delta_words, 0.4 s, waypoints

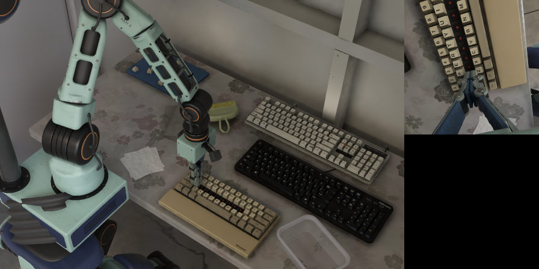R -12 1287 1099, 0 100 0, -60 0 -80, 0. Base. Camera 1332, 0 71 70, 100 0 0

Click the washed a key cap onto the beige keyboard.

R left 2 up 6 away 6 ccw 1 B500500500
